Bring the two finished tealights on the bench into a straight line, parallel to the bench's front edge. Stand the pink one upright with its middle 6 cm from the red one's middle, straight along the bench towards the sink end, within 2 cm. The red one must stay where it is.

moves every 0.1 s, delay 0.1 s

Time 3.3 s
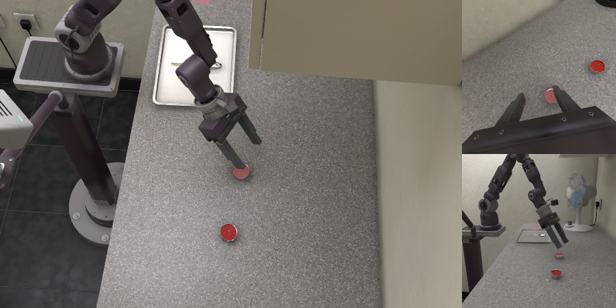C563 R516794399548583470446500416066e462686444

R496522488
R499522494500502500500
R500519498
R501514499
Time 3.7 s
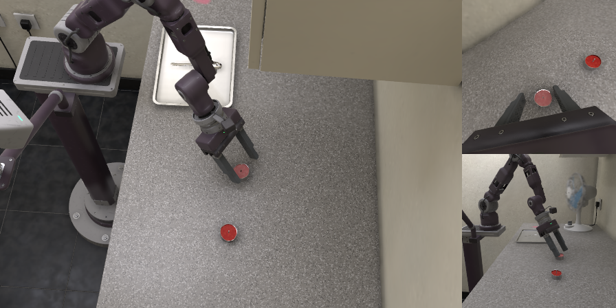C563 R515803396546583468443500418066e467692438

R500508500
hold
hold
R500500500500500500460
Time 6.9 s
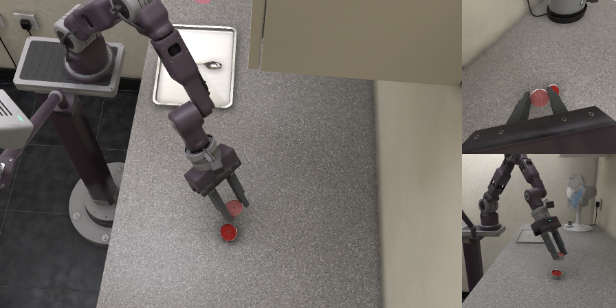C563 R509791359539582458426500432039e462694427

R490507451499510500500
R492513460499508500500
R494519470499506499500
R497523482
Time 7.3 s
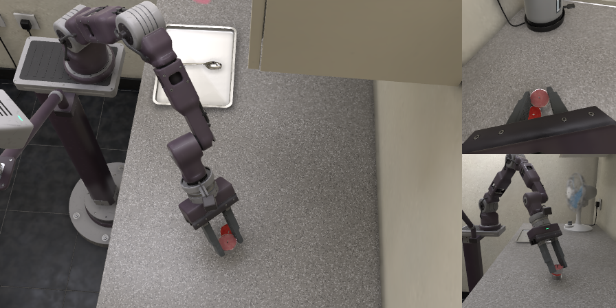C563 R505796342534582453419500441039e464702418

R499524491
R500520497499500500500
R500515499
R500508500
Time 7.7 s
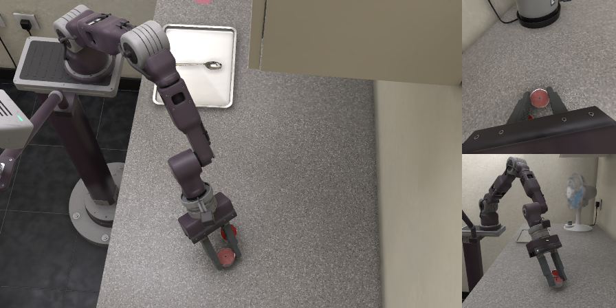C563 R505804340534581452418500442039e466707414

hold
R500500501
hold
hold
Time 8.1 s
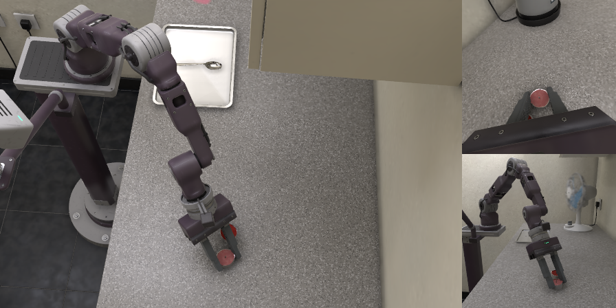C563 R505805340534581452418500442039e466708414

R500500500500500500531
hold
hold
hold
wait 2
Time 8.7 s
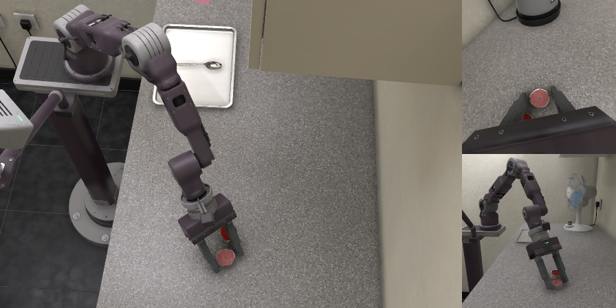C563 R505805340534581452418500442070e466708414

hold
hold
R500495501
R499485502
R496474506
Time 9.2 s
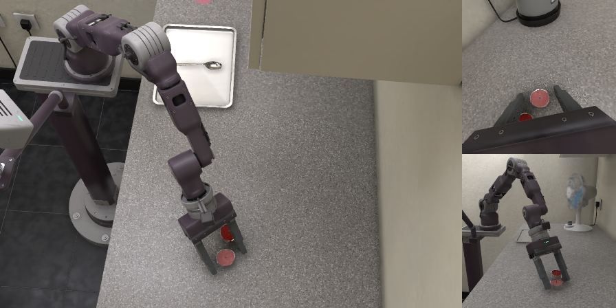C563 R505802340534581452419500442070e465706415

R493465510501500501500
R490461514
R488459517
R487464517
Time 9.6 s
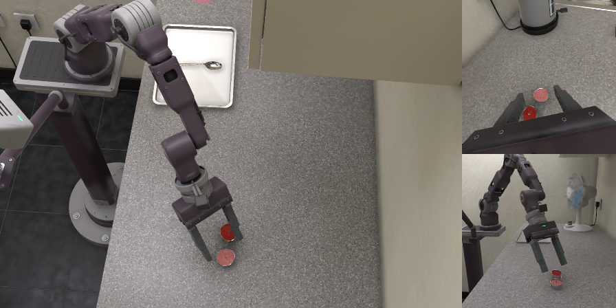C563 R501787346534581453419500442070e460695423

R488470516
R492481511501500501500
R496491506
hold
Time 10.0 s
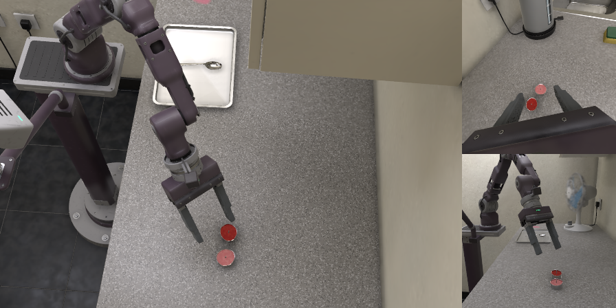C563 R497778350533582453419500442070e456689429

hold
hold
hold
hold
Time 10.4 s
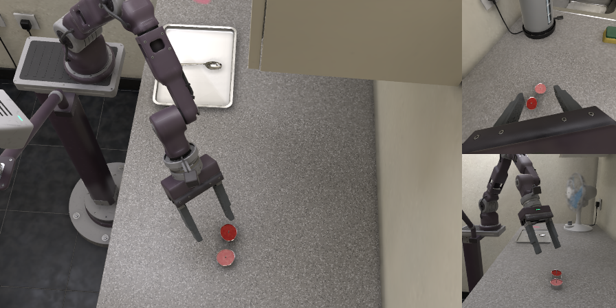C563 R497778350533582453418500442070e456689429

hold
hold
hold
hold
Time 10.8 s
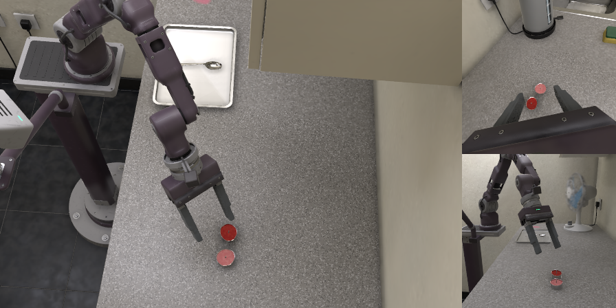C563 R497778350533582453418500442070e456689429

done
